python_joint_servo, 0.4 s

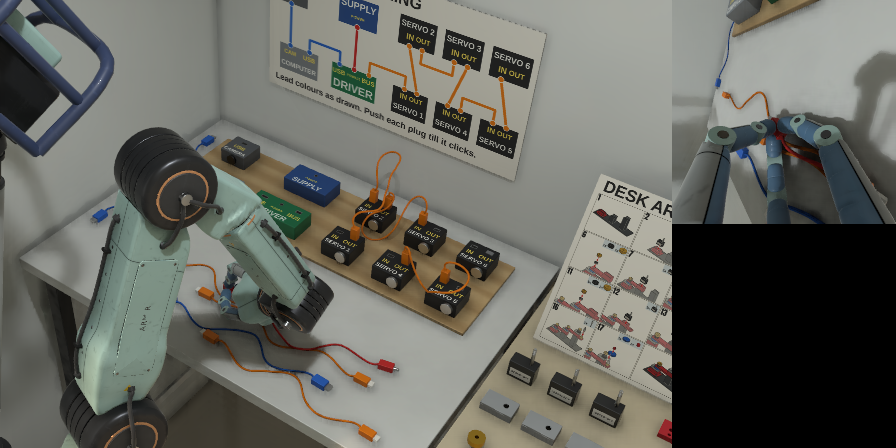R joints 23 0 140 73 63 30, 340 76 13, 27 75 -60, -19 -57 -80, 15, tips 0 -19 146, 12 -6 144, -11 -8 143. Torso joints 56. Base. Camera -564 -673 1152, 66 40 -64, 56 -83 5
arm.servo_j([0.400, 0.005, 2.437, 1.266, 1.108, 0.518])
arm.gripper.move(0.015)
arm.move_thumb(0.000, -0.019, 0.146)
arm.move_index(0.012, -0.006, 0.144)
arm.move_middle(-0.011, -0.008, 0.143)
torso.move(0.056)
base.move(0.000, 0.000, 0.000)

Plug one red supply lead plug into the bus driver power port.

arm.servo_j([0.410, -0.074, 2.413, 1.213, 1.148, 0.624])
arm.gripper.move(0.022)
arm.move_thumb(0.000, -0.005, 0.146)
arm.move_index(-0.023, -0.012, 0.119)
arm.move_middle(0.023, -0.012, 0.119)
